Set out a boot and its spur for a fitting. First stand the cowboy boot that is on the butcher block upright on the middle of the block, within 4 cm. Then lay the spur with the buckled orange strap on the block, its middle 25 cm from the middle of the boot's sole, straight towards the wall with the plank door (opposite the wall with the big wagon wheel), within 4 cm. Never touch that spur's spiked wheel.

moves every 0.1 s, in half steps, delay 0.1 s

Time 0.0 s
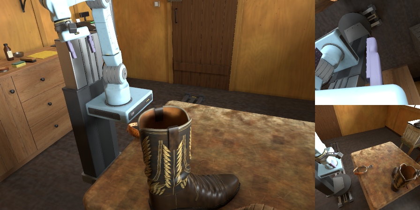C527 R419557459521597488435505424072e425509545

hold
B500495500
B500483500
B501468500
B501456500
B500450500
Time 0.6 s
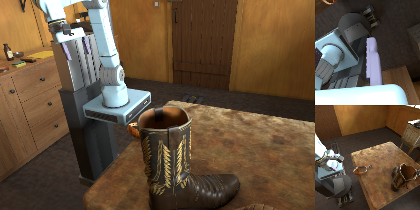C527 R416557450521597487435504424072e422509539

B501450500
B501456500
B500469500
B500485500
hold
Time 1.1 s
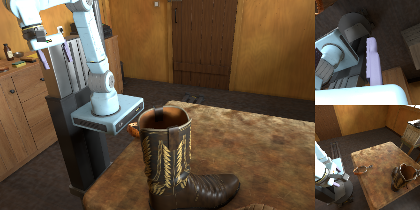C527 R407557430522597488435505424072e412509516

hold
hold
hold
hold
R509500495500500498500
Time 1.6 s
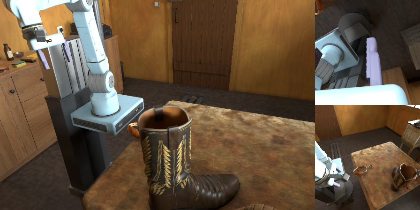C527 R407557430521597488435504424072e412509516

R521502489497498496496
R542504478495498495500
R559504470493498493494
R575504460491496491500
R587506454490494487496
